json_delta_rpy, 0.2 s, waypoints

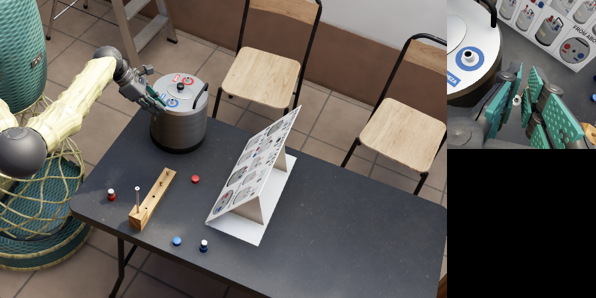R 618 10 279, 63 18 -76, 28 -96 1, 12. Camera 1081 -1120 1535, -13 64 -76, 94 31 10

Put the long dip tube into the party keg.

{"arm": {"position": {"x": -26.2, "y": 92.3, "z": 34.9}, "rotation": {"roll": 0.1, "pitch": 0.0, "yaw": 7.6}, "grip": 0.00}}
